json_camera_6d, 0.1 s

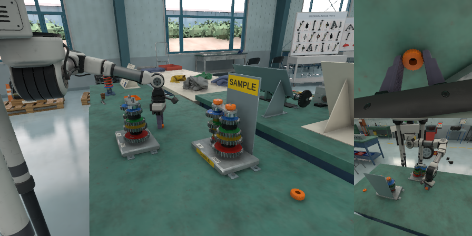R -83 35 994, 4 94 33, -12 34 -93, 32. Base. Camera 389, -3 -94 -35
{"arm": {"position": [-0.083, 0.035, 0.994], "rotation": [0.991, 0.004, -0.131, -0.125, 0.337, -0.933], "gripper": 0.032}, "base": [0.000, 0.000, 0.000]}

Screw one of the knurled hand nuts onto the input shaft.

{"arm": {"position": [-0.083, 0.028, 0.992], "rotation": [0.991, 0.004, -0.131, -0.125, 0.337, -0.933], "gripper": 0.000}, "base": [0.000, 0.000, 0.000]}
